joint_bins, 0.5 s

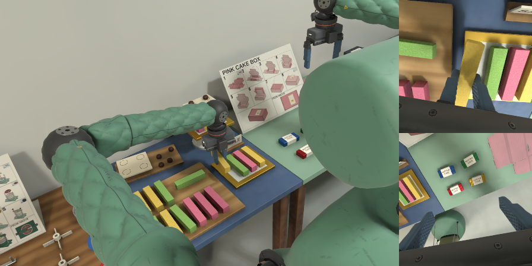R joints 103 62 -92 96 -83 99 -146, 791 -463 1142, 0 0 -100, 0 -100 0, 110. L joints 92 21 -107 93 90 -74 73, 787 -41 860, 0 0 -100, 3 -100 0, 23. Torso joints 662. Camera -81 269 1642, 79 -22 -58, -35 -93 -12

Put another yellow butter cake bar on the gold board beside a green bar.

128 128 128 128 128 128 128 255 123 121 128 126 123 130 160 53 128
